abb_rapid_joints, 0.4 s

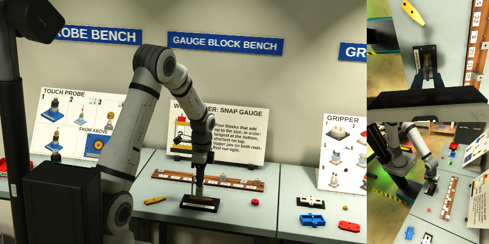R joints 18 26 112 0 42 70, 520 -151 93, 0 0 -100, 100 4 0, 23. Torso joints 502. Camera -891 -437 847, 91 23 -35, 25 -97 3
MoveAbsJ [18.2,25.9,112.0,-0.1,42.2,69.7], vmax, fine, tool0;
g_MoveTo 23.1;
Set_torso [502.0];

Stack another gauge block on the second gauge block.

MoveAbsJ [18.2,27.2,112.3,-0.1,40.7,69.7], vmax, fine, tool0;
g_MoveTo 42.1;
